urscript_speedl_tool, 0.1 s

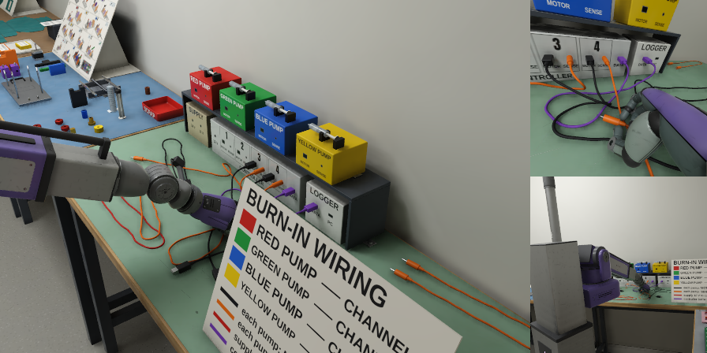R -101 734 1024, 4 88 47, 100 0 -8, 0, tips 18 39 104, 18 67 103, 6 36 87, -9 32 79, -18 32 70. Base. Camera 1530, 0 51 86, 100 1 0

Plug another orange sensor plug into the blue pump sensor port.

speedl(in_tool([0.000, 0.000, 0.000, 0.00, 0.00, 0.00]), a=5)
rq_move(255)
set_thumb([0.000, 0.039, -0.011])
set_index([0.000, -0.040, -0.010])
set_middle([0.000, -0.010, -0.030])
set_ring([0.000, 0.000, -0.020])
set_little([0.005, -0.013, -0.036])
set_base([0.000, 0.000, 0.00])
